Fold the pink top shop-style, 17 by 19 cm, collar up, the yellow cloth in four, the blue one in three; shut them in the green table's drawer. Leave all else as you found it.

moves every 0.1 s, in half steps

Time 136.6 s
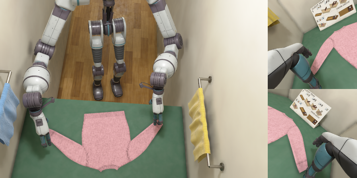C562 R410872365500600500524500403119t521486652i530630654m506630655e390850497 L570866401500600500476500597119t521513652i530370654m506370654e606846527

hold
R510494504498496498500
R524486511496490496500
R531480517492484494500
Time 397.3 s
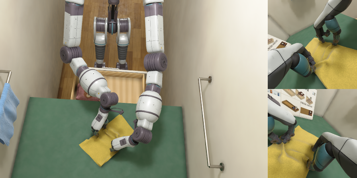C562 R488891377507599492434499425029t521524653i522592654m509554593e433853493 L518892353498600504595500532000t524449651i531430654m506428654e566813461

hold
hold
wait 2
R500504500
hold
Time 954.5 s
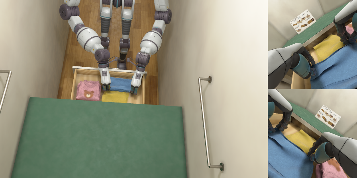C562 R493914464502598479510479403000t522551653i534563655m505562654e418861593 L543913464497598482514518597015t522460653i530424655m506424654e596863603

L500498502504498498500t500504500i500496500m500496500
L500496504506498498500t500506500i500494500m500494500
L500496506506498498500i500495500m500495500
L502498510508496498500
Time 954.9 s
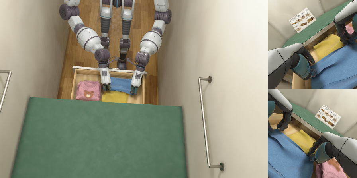C562 R493914464502598479510479403000t522551653i534563655m505562654e418861593 L544912465498599485513515598025t522464653i530419655m506419654e595863603

L500500512508496500500e502498496
L499500514508496500500
L501502514510496498500
L501504516510496498500
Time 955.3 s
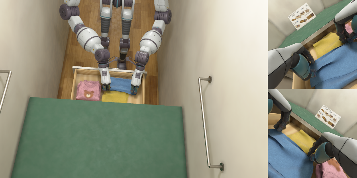C562 R493913464502598479510479403000t522551653i534563655m505562654e418861593 L544912467499600491510509599026t522465653i530419655m506419655e595863602

L499506514508496498500
L500506512506496500500
L502504506
L502502502
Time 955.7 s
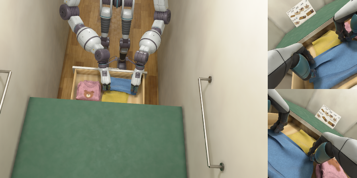C562 R493914464502598479510479403000t522551653i534563655m505562654e418861593 L544913470499600496507504600026t522465653i530419655m506419655e594864603

hold
hold
L500504498t500502500i500498500m500498500
L500508494t500503500i500497500m500497500
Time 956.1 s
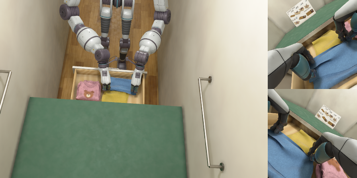C562 R493914464502598479510479403000t522551653i534563655m505562654e418861593 L544914470499600496507504600028t521466653i530418655m506418655e594864603

L498512494502500498500
L498510494
L500508496
L500506498
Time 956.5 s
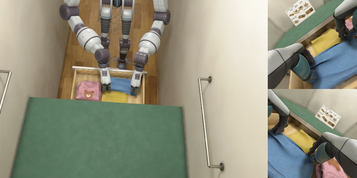C562 R493914464502598479510479403000t522551653i534563655m505562654e418861593 L544916469500600497507503600032t521468653i530416655m506416655e593863601

L500506500
L500504500
hold
L500502500
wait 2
L500502500496500502500
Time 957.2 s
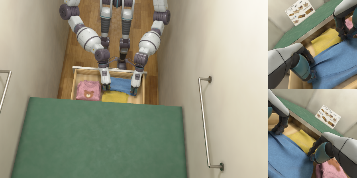C562 R493914465502598479510479403000t522551653i534563655m505562654e418861593 L544917469500600497507503600032t521468653i530416655m506416655e593864601

L502504500494500502500
L502504500494500500500
hold
L500504500
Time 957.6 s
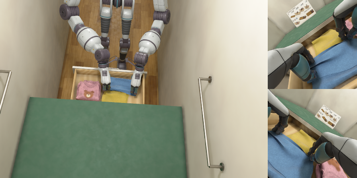C562 R493914465502598479510479403000t522551653i534563655m505562654e418861593 L544917469500600494507506600032t522469653i530416655m506416655e593864603

hold
Lt500501500i500498500m500498500
L502504502500500500500t500506500i500495500m500495500
L502506506t500510500i500492500m500492500
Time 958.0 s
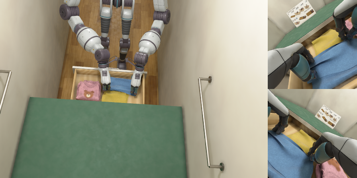C562 R493914465502598479510479403000t522551653i534563655m505562654e418861593 L544917469500600494507506600037t521470653i530413655m506413655e593864603

L502506508t500515500i500490500m500490500
L502504508t500518500i500491500m500491500
L502506508502500500500t500516500i500494500m500494500
L502506508t500512500
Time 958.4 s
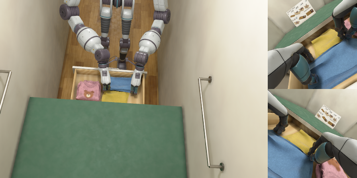C562 R493914465502598479510479403000t522551653i534563655m505562654e418861593 L544917471500600495507505600062t521485653i530403655m506402655e594864604

L502506506t500508500
L502504508t500505500
L502504508t500503500
L500504508t500501501
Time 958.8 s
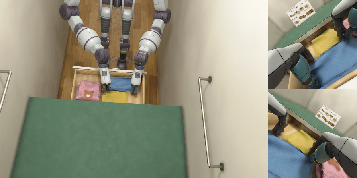C562 R493914465503598479510479403000t522551653i534563655m505562654e418861593 L544917472500600495507505600066t522488653i530402655m506402655e594864605

Lt499500501
Lt499499501
Lt500498500
Lt500498500
L502506500t500497500
Lt500496500
hold
L502498500t500495500
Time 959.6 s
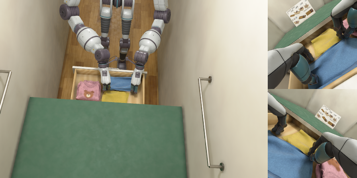C562 R493913465502598479510479403000t522551653i534563655m505562654e418861593 L544917473500600496507504600063t521486653i530402655m506402655e594864605

L500492500
L500486500t500496500
L500484500t500499500
L500490500t500501500
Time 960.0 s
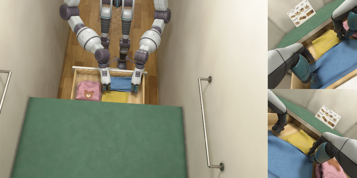C562 R493913464502598479510479403000t522551653i534563655m505562654e418861592 L544914473500600495507505600058t522481653i530402655m506402655e595864605

hold
hold
L500500500
Lt500498500i500502500m500502500
L500500504502500500500t500495500i500505500m500506500
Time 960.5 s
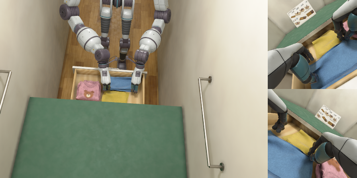C562 R493913464502598479510479403000t522551653i534563655m505562654e418861592 L544914473500600495507505600058t522481653i530403655m506403655e595864605

L500500506t500491500i500509500m500509500
L498500506502500500500t500489500i500510500m500510500
L498500506t500489500i500511500m500511500
L498500506502500500500t500490500i500505500m500505500
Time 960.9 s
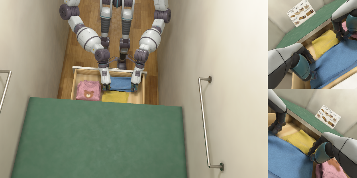C562 R493913464502598479510479403000t522551653i534563655m505562654e418861593 L544913474499600496507504600033t522469654i530415655m506416655e595864606

L500500506t500497500i500506500m500505500
L500500506504500500500t500496500i500504500m500504500
L500500506t500496499i500504499m500503499
L498500504502500498500t500499500i500502500m500501500
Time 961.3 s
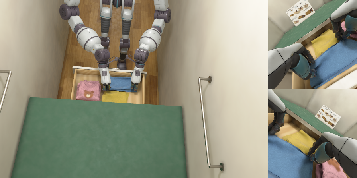C562 R493913464502598479510479403000t522551653i534563655m505562654e418861593 L544913475500600498507502600023t522464653i530420654m506420654e595864606

L498500506t500499500m500501500
L498498506502500500500
L500498506
hold
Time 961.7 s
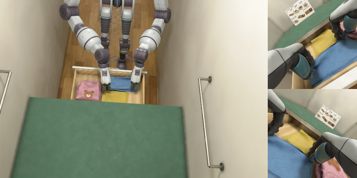C562 R493913464502598479510479403000t522551653i534563655m505562654e418861593 L543913476500600499507501600023t522464653i530421655m506420654e595864606

L500502500
L500506500
L500508500
L500508500
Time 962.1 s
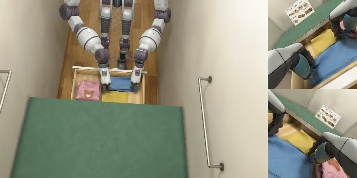C562 R493914464502598479510479403000t522551653i534563655m505562654e418861593 L543914476500600499507501600023t522464653i530421655m506421654e595864606

L500508500
L500510500
L500512500
L500510500
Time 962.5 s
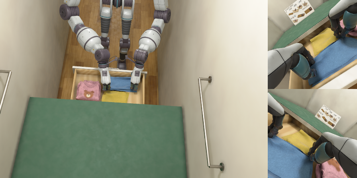C562 R493914464502598479510479403000t522551653i534563655m505562654e418861593 L543916476500600499507501600023t522464653i530421655m506421654e595864606

L500508500
hold
Li500499500
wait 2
L500504500502500500500
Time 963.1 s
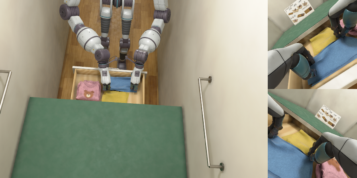C562 R493914464502598479510479403000t522551653i534563655m505562654e418861593 L543917476500600499507501600023t522464653i530420655m506421654e594864607

L500506500
hold
Lm500499500
Lt499500500
hold
Lt499501500m500498501
L500504498t500505500i500495500m500494501
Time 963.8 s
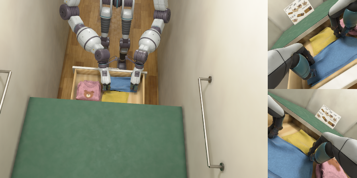C562 R493914465502598479510479403000t522551653i534563655m505562654e418861593 L543917476500600500507500600023t521464653i530420655m506420654e594864606

L500504496t500509500i500492500m500491501
L500504494t500509499i500491500m500491500
L500504494i500493500m500492500
L500504494t500502500
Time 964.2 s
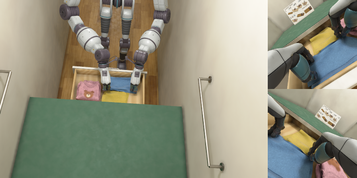C562 R493914465502598479510479403000t522551653i534563655m505562654e418861593 L543917475500600500507500600040t521473652i530412654m506412654e594864605

L500502494i500496500m500495500
Lt501494500i500502500m500501500
Lt501488498i500507499m500504500
Lt501482496i500511498m500507499
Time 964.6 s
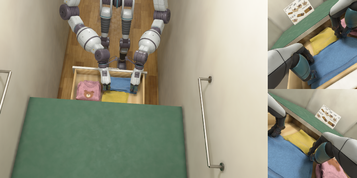C562 R493914464502598479510479403000t522551653i534563655m505562654e418861593 L543917475500600500507500600035t522468653i530414654m506412654e594864605

Lt501486497i500510498
Lt500494499i500505500
Lt500498500i500503500m500503500
Lt499515503i500492502m500497502
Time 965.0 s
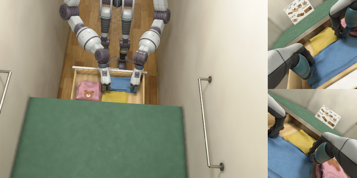C562 R493913464502598479510479403000t522551653i534563655m505562654e418861593 L543917475500600500507500600015t522456650i530423653m506418653e594864605

Lt499515503i500490502m500496502
Lm500495503
Li500494501m500496502
hold
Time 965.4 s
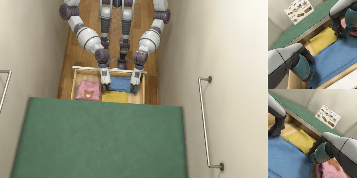C562 R493913465502598479510479403000t522551653i534563655m505562654e418861593 L543917475500600500507500600035t521469653i530413655m506415655e594864605

Lm500496501
Lt500502501
hold
Rt502521491i495487494m501496497 L500500498
Rt501505497i496498498m501505500 L500496498i501500500
Rt500492500i497510500m501512501 L500492500i500501500
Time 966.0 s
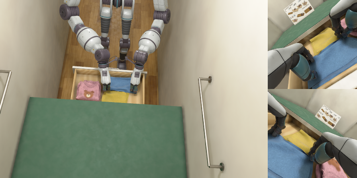C562 R493914465502598479510479403000t520551653i532564655m505563654e418861593 L543917475500600500507500600039t521471654i530412655m506412655e594864604

R500496502t501489500i499512500m501512501 L502490500i500502500m500499500
R500494506t503489501i498511500m500510501 L502490500t500500499m500502499
R500496506t501494500i499505500m500504500 L500488500
R500488504t500499500m500501500 L500480498498502500500m500502499
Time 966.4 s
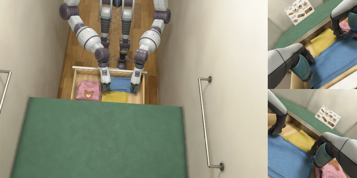C562 R493913465502598479510479403016t522540653i530576655m506576655e417861593 L543914475500600500507500600037t521471653i530414655m506412655e594864604

R500476502i500499500 L502472492494502500500t500499500
R500466500502500500500m500499500 L504464490494502500500m500501500
R498462500 L504460490494504502500
R498456498502500502500e487490485 L505454484492504502500
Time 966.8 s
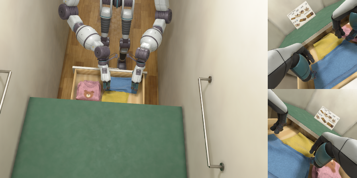C562 R492905465502598480510480403014t521541653i530575655m506575655e416860592 L544906472499600495510505599036t521470653i530414655m506414655e597863604

R496454498e487490483 L505452482492504502500
R496450496502500500500e489490482 L505448478492504502500
R494450494 L505446478492502500500
R496446490502500500500 L503446476492502500500
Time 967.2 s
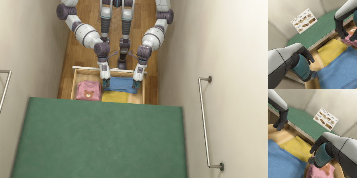C562 R492895465502598481510481402014t521541653i530575655m506575655e413858589 L545896468499599489512511599036t521470653i530414655m506414655e599862601

R496450488 L503448474494502502500
R496456488502500500500 L505454476494502502500
R496460488 L505460476494502502500
R494462488 L503464478e511488478
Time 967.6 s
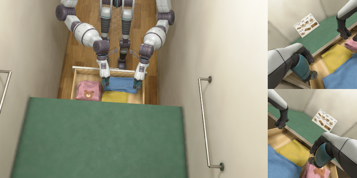C562 R491884462502598482510482402014t521541653i530575655m506575655e413856584 L546884461498599484513516598036t521470653i530414655m506414655e601860596

R494468490502500500500 L501468480496502500500
R496482492 L500480488
hold
hold
